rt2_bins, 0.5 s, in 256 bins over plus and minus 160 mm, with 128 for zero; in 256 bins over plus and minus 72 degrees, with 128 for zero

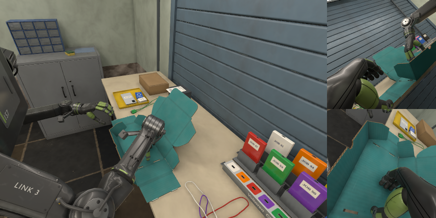R 481 -64 21, -2 -12 -99, 15 98 -12, 52, tips 15 13 124, 21 81 125, 4 80 125, -12 81 122, -28 83 110. L 362 206 59, 68 -43 -60, -50 33 -80, 62, tips 15 -8 124, 21 -85 126, 4 -85 125, -12 -86 122, -28 -88 109. Base. Camera 319 -568 592, 36 76 -55, 91 -42 2

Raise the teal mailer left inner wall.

0 129 128 128 128 128 128 105 128 128 128 128 128 129 128 128 128 128 128 128 128 128 128 156 135 99 127 127 129 90 128 128 128 128 128 128 128 128 128 128 128 128 128 128 128 128 128 128
